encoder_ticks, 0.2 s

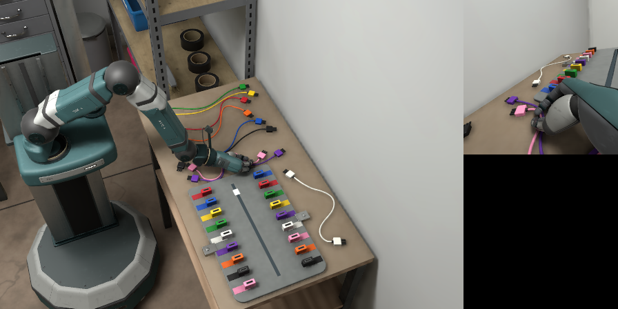R joints -69 50 110 -44 69, 264 621 15, -29 79 -54, 94 35 0, 0, tips 13 37 124, 16 58 126, 6 43 74. Torso joints 563. Base. Camera 1331 117 1434, -60 25 -76, 39 92 0
1267,2616,3299,1546,2830,0,13,37,124,16,58,126,6,43,74,563,0,0,2048

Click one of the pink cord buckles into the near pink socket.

1266,2596,3293,1572,2831,19,13,19,124,15,74,125,6,44,75,563,0,0,2048
